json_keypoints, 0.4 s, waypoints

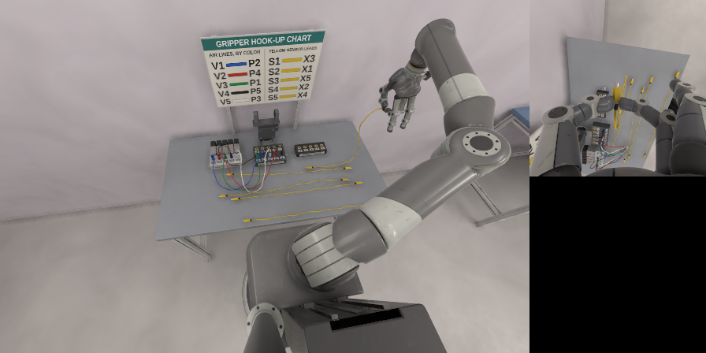R 593 -470 1205, 8 -4 -100, -99 -8 -7, 5, tips 0 -17 159, 30 94 176, 0 11 161, -30 98 175. Base. Camera 7 146 1762, 51 -8 -86, -15 -99 0
{"arm": {"points": [583.6, -464.7, 1324.9, 605.1, -468.9, 1206.2, 580.5, -470.9, 1204.4], "thumb": [0.0, -17.0, 159.0], "index": [30.3, 94.5, 176.3], "middle": [0.0, 11.0, 161.1], "ring": [-30.3, 97.8, 175.4]}, "base": [0.0, 0.0, 0.000]}

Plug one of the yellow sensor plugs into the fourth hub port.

{"arm": {"points": [604.2, -438.9, 1252.3, 625.9, -411.7, 1137.1, 606.0, -410.5, 1135.3], "thumb": [0.0, 2.0, 146.4], "index": [30.3, 93.7, 176.3], "middle": [0.0, -17.0, 141.1], "ring": [-30.3, 96.3, 175.7]}, "base": [-0.2, 0.0, 0.000]}
